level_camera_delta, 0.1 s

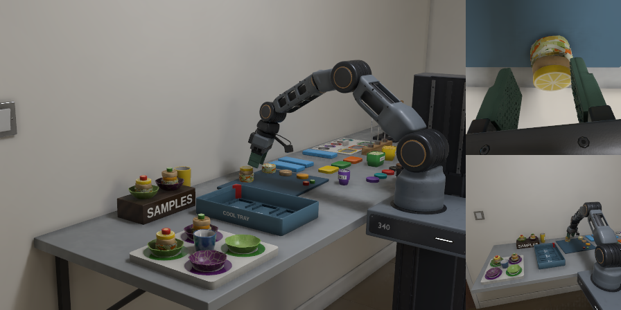R 85 527 2132, -29 95 10, -34 0 -94, 49. Base. Camera 609, 0 23 97, 100 -1 0

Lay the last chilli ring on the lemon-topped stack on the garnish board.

R555502490499482499497 B500500500
